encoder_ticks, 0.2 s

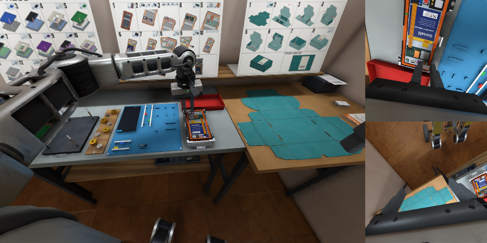R joints 122 69 -86 126 -60 109 -117, 295 -260 246, 0 0 -100, 0 100 0, 110. L joints 88 26 -90 77 -91 83 -110, 534 107 58, 5 -9 -99, -34 94 -10, 19. Torso joints 355. Base. Head 15 45. Camera 119 21 407, 68 18 -71, 26 -97 0
3431,2829,1065,3484,1365,3286,718,110,3044,2346,1026,2922,1017,2989,801,19,355,0,0,2048,2218,2560

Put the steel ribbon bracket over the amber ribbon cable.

3431,2829,1065,3484,1365,3286,718,110,3039,2305,1030,2932,1008,2973,852,17,355,0,0,2048,2219,2560
